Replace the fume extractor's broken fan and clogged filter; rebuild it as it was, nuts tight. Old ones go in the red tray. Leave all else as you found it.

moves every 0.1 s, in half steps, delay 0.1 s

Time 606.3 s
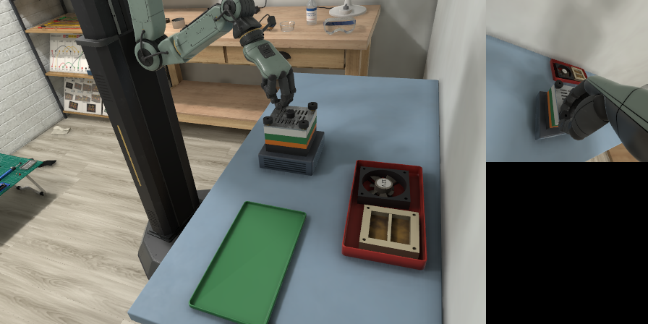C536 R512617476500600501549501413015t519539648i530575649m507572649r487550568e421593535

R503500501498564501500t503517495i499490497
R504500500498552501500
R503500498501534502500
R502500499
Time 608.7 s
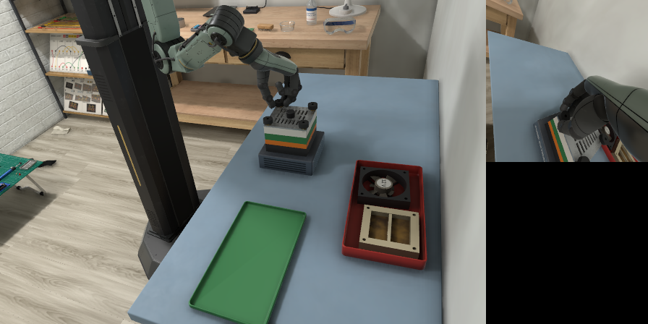C536 R512617476500600499596500529018t520537649i531574650m508573649r487548579e436593525

R499500503500560500500t502522493i498489497m499492497r500500496
R501500502498572501500r500500497
R501498502498572501500t502520493m500492497r500500497
R501500502500566500500t502519494i499490497m500493497r500500497
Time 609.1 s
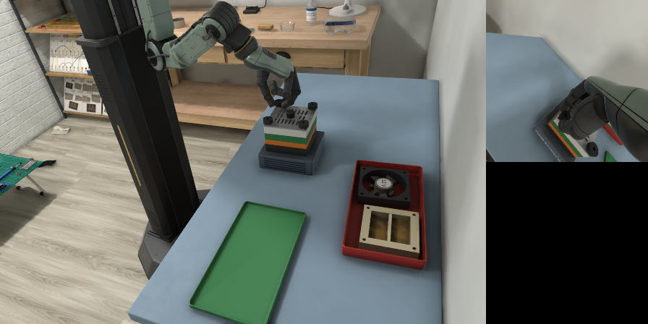C536 R512617476499600500599501483016t519538648i530574650m507573649r487548574e429593533

R501500502500564500500t502517495r500501497
R501500502498562501500t503516495i499492497m500494498r500501497
R501500502497562499500t503515496m500495498r500501497
R501500502497562499500t503514496i498493498
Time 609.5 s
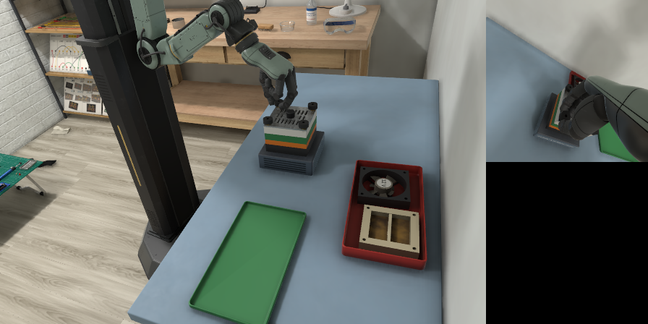C536 R512617476500600501580501440016t519538648i531573650m508573649r487549570e422592537

R503500501498560501500r500501498
R503500501501562502500r500502499
R502500499500566500500
R502500499498566501500t502509498i500495499m500497499
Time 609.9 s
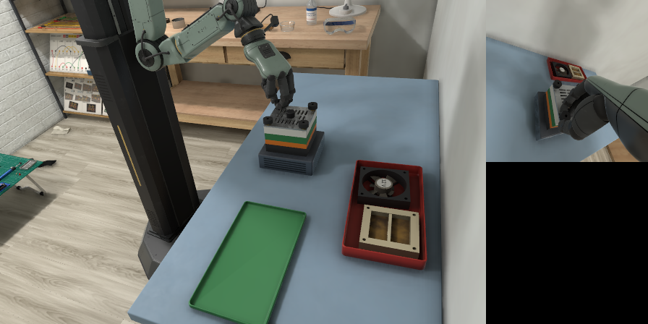C536 R512617476500600501544501410017t519538648i530574650m508573649r487551568e421593534

R503500501499558503500t500502500i500499500m500499500r500499500
R503500501501540502500t499500500i500501500m500501500
R502500499501502502500t500500499
R500500500500466500500t501500500i500501500m500501500
